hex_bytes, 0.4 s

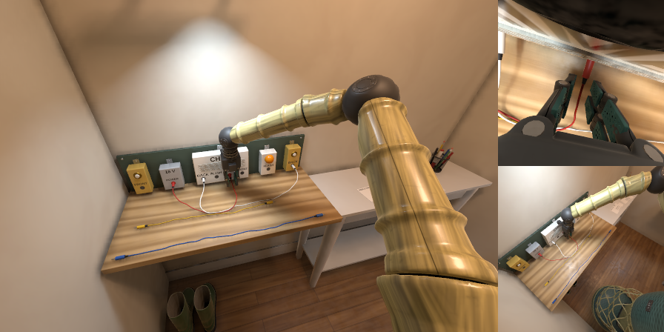R -82 578 726, -2 100 9, 97 0 24, 28. Camera 637, 0 57 82, 100 0 0

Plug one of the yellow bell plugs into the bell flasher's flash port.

68A8C26547D37FCA03BFC
